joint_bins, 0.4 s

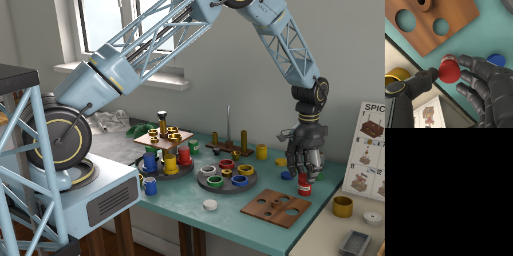R joints 29 52 11 89 -14 40 -61, 751 -266 76, 0 0 -100, 64 77 0, 39, tips 0 -31 176, 30 25 178, 0 31 179, -30 26 177. Torso joints 568. Camera -401 -733 713, 73 58 -36, 61 -79 -5

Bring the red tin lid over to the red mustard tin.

128 130 128 128 128 127 128 40 128 128 128 128 128 128 128 128 128 128 128 128 128
